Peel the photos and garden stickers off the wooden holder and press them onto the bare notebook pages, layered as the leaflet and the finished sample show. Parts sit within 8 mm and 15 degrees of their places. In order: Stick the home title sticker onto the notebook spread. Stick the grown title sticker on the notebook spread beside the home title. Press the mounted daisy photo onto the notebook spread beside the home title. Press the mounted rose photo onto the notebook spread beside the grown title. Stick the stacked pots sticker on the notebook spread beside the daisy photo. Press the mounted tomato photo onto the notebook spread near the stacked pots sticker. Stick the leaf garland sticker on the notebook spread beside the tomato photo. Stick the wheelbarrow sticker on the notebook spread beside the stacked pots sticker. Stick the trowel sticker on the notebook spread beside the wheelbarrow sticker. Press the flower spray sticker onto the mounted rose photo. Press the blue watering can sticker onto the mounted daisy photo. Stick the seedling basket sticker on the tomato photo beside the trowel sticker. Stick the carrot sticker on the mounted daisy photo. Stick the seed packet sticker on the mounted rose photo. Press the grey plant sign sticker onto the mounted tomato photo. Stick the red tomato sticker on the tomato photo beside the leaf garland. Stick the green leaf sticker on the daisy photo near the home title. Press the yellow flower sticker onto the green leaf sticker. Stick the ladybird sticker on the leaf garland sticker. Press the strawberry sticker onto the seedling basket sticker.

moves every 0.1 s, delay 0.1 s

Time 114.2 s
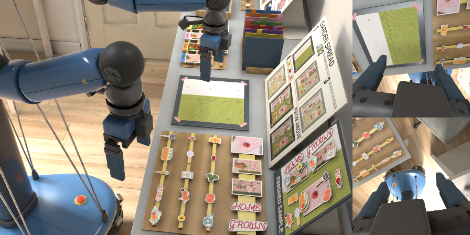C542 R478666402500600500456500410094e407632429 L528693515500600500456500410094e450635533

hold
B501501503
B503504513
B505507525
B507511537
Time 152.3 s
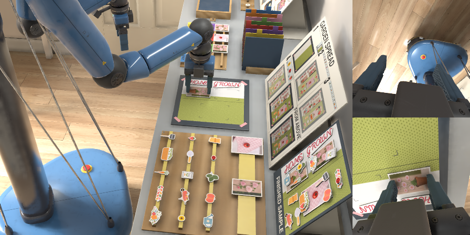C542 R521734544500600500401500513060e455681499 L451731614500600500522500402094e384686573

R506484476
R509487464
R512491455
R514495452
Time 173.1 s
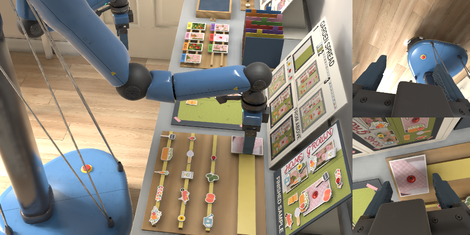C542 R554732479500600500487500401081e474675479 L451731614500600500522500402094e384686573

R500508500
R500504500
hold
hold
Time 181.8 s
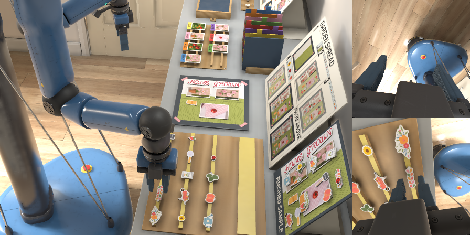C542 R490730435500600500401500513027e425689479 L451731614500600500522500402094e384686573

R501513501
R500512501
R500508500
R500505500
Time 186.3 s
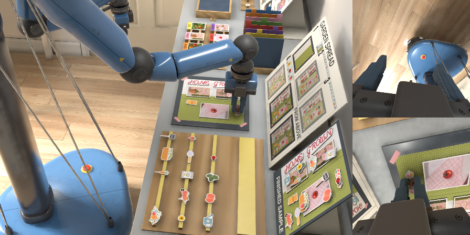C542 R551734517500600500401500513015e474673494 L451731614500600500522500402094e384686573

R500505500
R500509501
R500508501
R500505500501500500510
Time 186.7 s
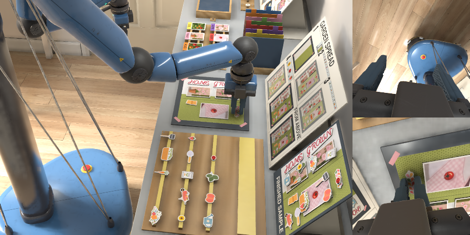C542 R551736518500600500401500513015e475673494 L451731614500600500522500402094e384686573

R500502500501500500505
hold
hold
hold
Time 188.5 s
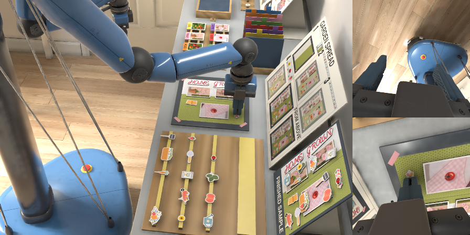C542 R551736518500600500401500513004e475673494 L451731614500600500522500402094e384686573

R500496500
R499489498500500500535
R495484490
R489484479
R483487467
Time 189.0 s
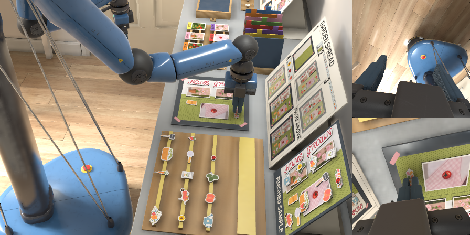C542 R549731515500600500401500513019e471675491 L452731614500600500522500402094e384686573

R479491459
R477496456
R478499455
R478500455
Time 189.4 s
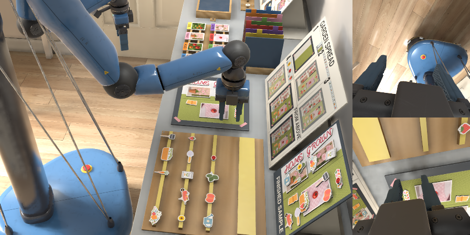C542 R540728497500600501401500513039e460682483 L451731614500600500522500402094e384686573

R477500456
R477500456
R477500456
R478500456
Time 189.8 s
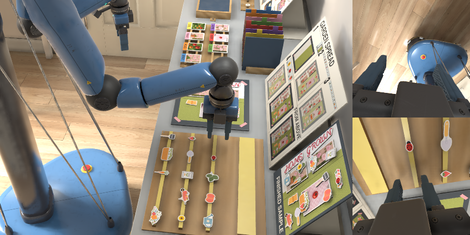C542 R528728475500600501401500513039e450685478 L451731614500600500522500402094e384686573

R478500456
R478500456
R478500456
R477500456
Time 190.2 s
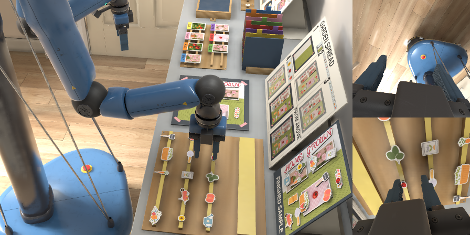C542 R520728458500600501401500513039e443687474 L451731614500600500522500402094e384686573

R477501457
R480502460499500500500
R483502464
R487504473
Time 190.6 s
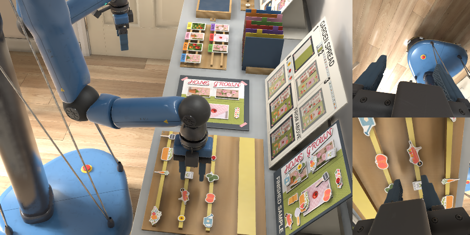C542 R509728438500600501401500513039e439687472 L451731614500600500522500402094e384686573

R491505482
R495503491
hold
R500500500
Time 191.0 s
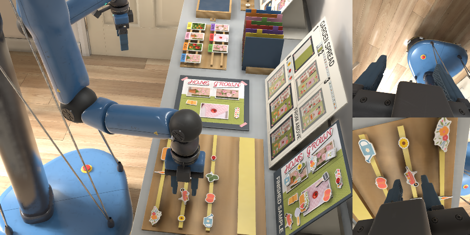C542 R506730433500600500401500513039e438687472 L451731614500600500522500402094e384686573

hold
R500501500
R500506500
R500512501
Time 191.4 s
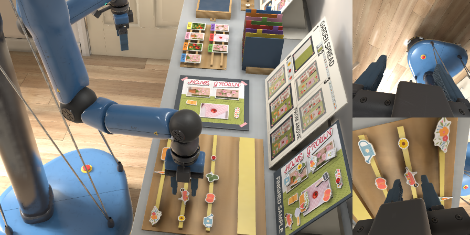C542 R506732433500600500401500513039e438687472 L451731614500600500522500402094e384686573

R499512501
R499508500
R500504500
hold
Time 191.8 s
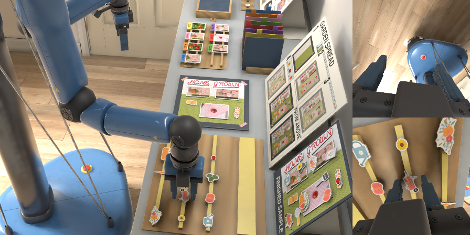C542 R506735433500600500401500513039e437688472 L451731614500600500522500402094e384686573

hold
R500500500500500500481
hold
hold
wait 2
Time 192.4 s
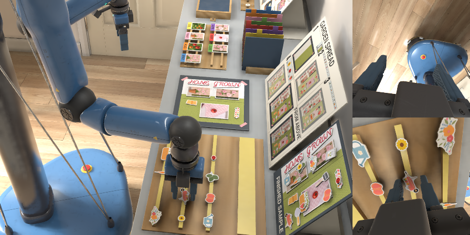C542 R506735433500600500401500513027e437688472 L451731614500600500522500402094e384686573

hold
hold
R500500500500500500492
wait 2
R500494500
R500489502
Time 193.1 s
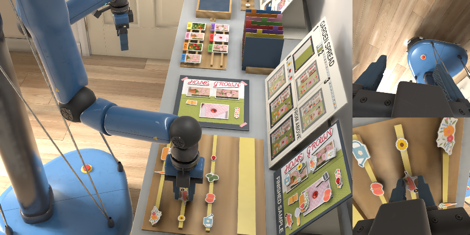C542 R506734433500600500401500513026e437688472 L451731614500600500522500402094e384686573

R500487512
R500487524
R500489537
R500492546
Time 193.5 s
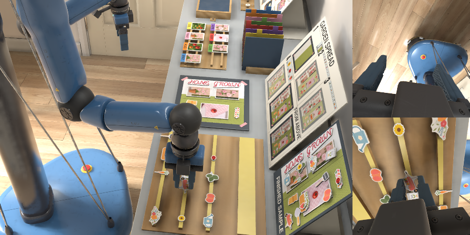C542 R507729443500600500401500513026e435688475 L451731614500600500522500402094e384686573

R500496550
R500499550
R500500550
R500500550
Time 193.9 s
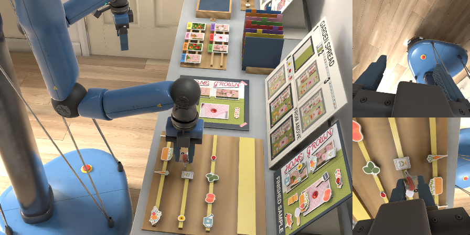C542 R507728465500600499401500513026e430688478 L451731614500600500522500402094e384686573

R500500550
R500500551
R500500551
R500500551
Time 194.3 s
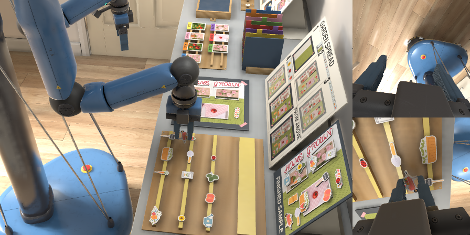C542 R507728490500600499401500513026e430689479 L451731614500600500522500402094e384686573

R500500550
R501501549
R501505546
R501508541
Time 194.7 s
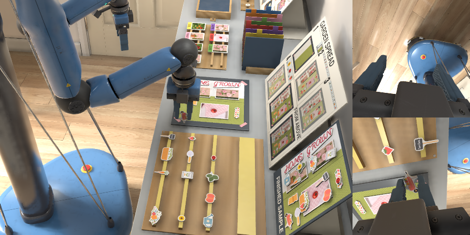C542 R507729509500600499401500513026e434688482 L451731614500600500522500402094e384686573

R500512532
R500514521
R500510510
hold
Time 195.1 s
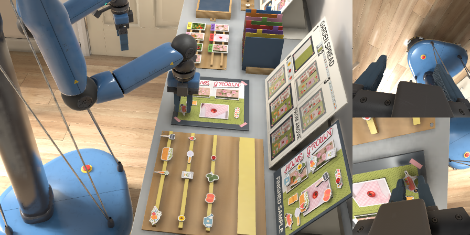C542 R507734519500600500401500513026e437688484 L451731614500600500522500402094e384686573

R500500500
hold
hold
R501504500
R501507500
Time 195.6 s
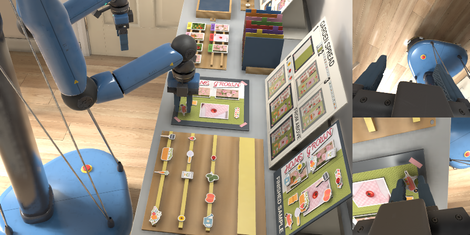C542 R508734519500600500401500513026e437688484 L451731614500600500522500402094e384686573

R500507500
R500504500500500500510
R500502500500500500505
hold
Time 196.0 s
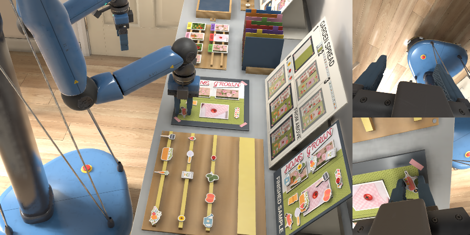C542 R508737519500600500401500513026e437688484 L451731614500600500522500402094e384686573

hold
hold
hold
hold
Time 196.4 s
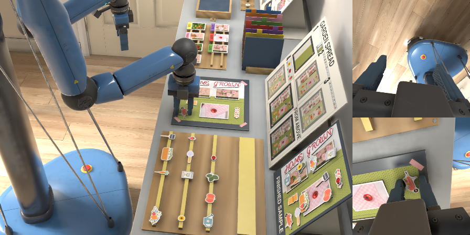C542 R508737519500600500401500513031e436688484 L451731614500600500522500402094e384686573

R500496500
R500493500500500500477
R500495500
R500498500
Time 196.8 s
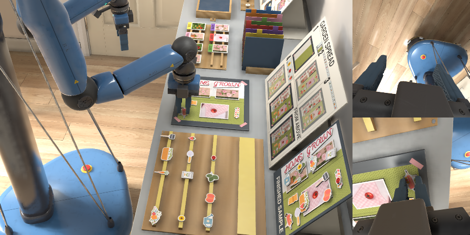C542 R508735519500600500401500513007e437688484 L451731614500600500522500402094e384686573

hold
R500500500
R500503500
R500506500
R500505500
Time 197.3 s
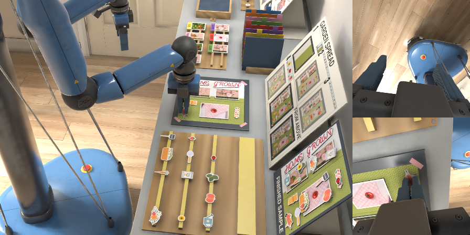C542 R508736519500600500401500513007e437688484 L451731614500600500522500402094e384686573

hold
hold
hold
R499496500
R500489499500499500540
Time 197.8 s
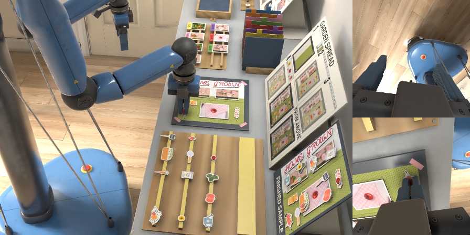C542 R508736519500600500401500513007e437688484 L451731614500600500522500402094e384686573

R501484494500492500540
R501484488500485500540
R501487483500482500540
R501491479500481500540
